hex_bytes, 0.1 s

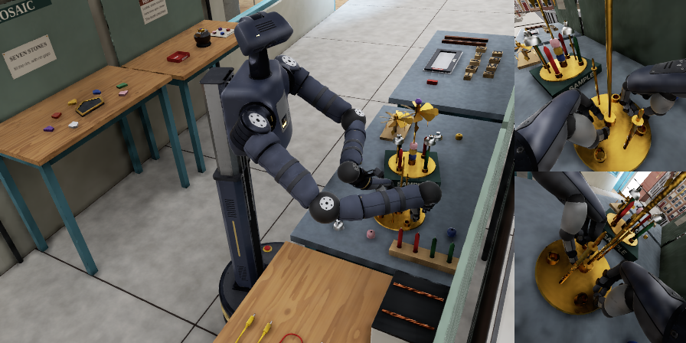R 423 1084 1167, 1 100 1, 21 -1 98, 0, tips 16 42 121, 23 56 124, 6 55 123, -9 40 63, -21 39 57. L 359 1070 1223, 37 86 -36, -70 0 -72, 7, tips 15 -31 124, 15 -63 125, 6 -44 74, -10 -40 65, -21 -39 59. Base. Camera 1103, -6 58 81, 99 11 0

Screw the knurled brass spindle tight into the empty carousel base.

8037FA80580F7F87FAEFF7EF76383B8118518258008458198007FF8377F580083881C7F6817800800800E7D8008008007FB7F4808800800800800800800800800800800800800
